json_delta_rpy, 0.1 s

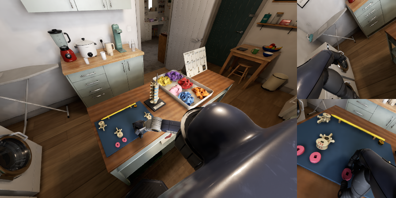R 403 -205 863, 2 29 -96, 100 -7 0, 24, tips 16 20 106, 17 74 107, 6 44 74, -10 40 66, -21 39 60. L 494 348 1274, 0 0 -100, -100 0 0, 96, tips 15 12 123, 21 -106 124, 4 -106 125, -13 -107 122, -28 -104 102. Base. Head -40 45. Camera 94 -52 1537, 54 -46 -70, -64 -76 0

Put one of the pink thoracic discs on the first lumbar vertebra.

{"right": {"position": {"x": -0.4, "y": 0.0, "z": -2.2}, "grip": 0.25}}
